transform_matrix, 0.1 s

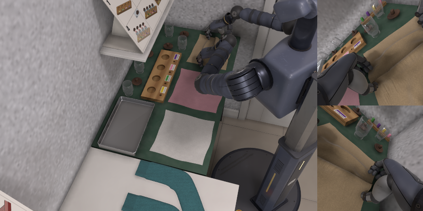R 686 -174 14, 1 0 -100, 77 64 1, 56, tips 14 8 124, 21 78 125, 4 81 125, -12 74 122, -27 76 109. L 551 -14 15, 1 1 -100, -80 -61 -1, 39, tips 15 -19 124, 20 -72 126, 4 -72 125, -13 -67 122, -28 -69 109. Base. Camera -475 883 1372, 54 -30 -79, -54 -84 -5
right matrix: -0.637 0.770 0.011 0.686 0.770 0.637 0.004 -0.174 -0.004 0.011 -1.000 0.014; gripper: 0.056; thumb: 0.014 0.008 0.124; index: 0.021 0.078 0.125; middle: 0.004 0.081 0.125; ring: -0.012 0.074 0.122; little: -0.027 0.076 0.109
left matrix: 0.606 -0.795 0.010 0.551 -0.795 -0.606 0.011 -0.014 -0.002 -0.015 -1.000 0.015; gripper: 0.039; thumb: 0.015 -0.019 0.124; index: 0.020 -0.072 0.126; middle: 0.004 -0.072 0.125; ring: -0.013 -0.067 0.122; little: -0.028 -0.069 0.109
base: 0.000 0.000 0.000

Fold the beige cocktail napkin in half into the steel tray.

right matrix: -0.638 0.770 0.011 0.687 0.770 0.637 0.007 -0.174 -0.001 0.013 -1.000 0.008; gripper: 0.053; thumb: 0.016 0.012 0.124; middle: 0.004 0.080 0.125
left matrix: 0.606 -0.796 0.005 0.552 -0.796 -0.605 0.012 -0.014 -0.006 -0.011 -1.000 0.009; gripper: 0.037; thumb: 0.015 -0.020 0.124; index: 0.021 -0.071 0.126; little: -0.028 -0.068 0.109
